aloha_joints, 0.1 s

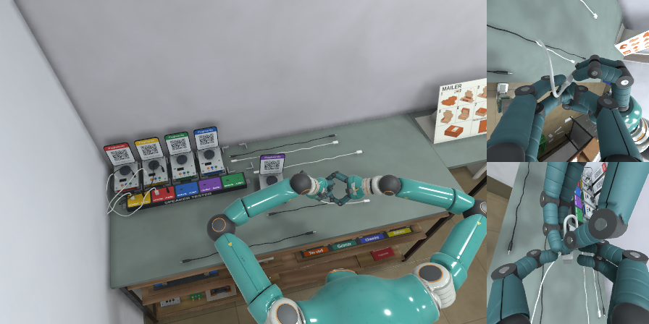R joints 78 80 -50 125 -92 37 -132, 503 -91 243, 44 71 -55, 77 2 64, 25, tips 0 -22 129, 12 21 131, -12 20 131. L joints 105 48 -63 106 -89 58 8, 487 -84 258, 20 -63 -75, 20 -73 66, 0, tips 0 5 144, 12 -11 147, -12 2 143. Torso joints 440. Base. Camera -121 373 1388, 58 -12 -80, -22 -98 -1
[1.827, 0.846, -1.096, 1.845, -1.557, 1.020, 0.144, 0.00, 0.000, 0.005, 0.144, 0.012, -0.011, 0.147, -0.012, 0.002, 0.143, 1.360, 1.403, -0.874, 2.173, -1.610, 0.646, -2.306, 0.20, 0.000, -0.022, 0.129, 0.012, 0.021, 0.131, -0.012, 0.020, 0.131, 0.440, 0.000, 0.000, 0.000]

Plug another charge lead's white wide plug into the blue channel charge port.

[1.827, 0.845, -1.097, 1.844, -1.557, 1.020, 0.143, 0.00, 0.000, -0.019, 0.128, 0.012, 0.016, 0.133, -0.012, 0.015, 0.135, 1.359, 1.403, -0.874, 2.172, -1.609, 0.646, -2.308, 0.20, 0.000, -0.022, 0.129, 0.012, 0.021, 0.131, -0.012, 0.020, 0.131, 0.440, -0.002, -0.030, 0.000]
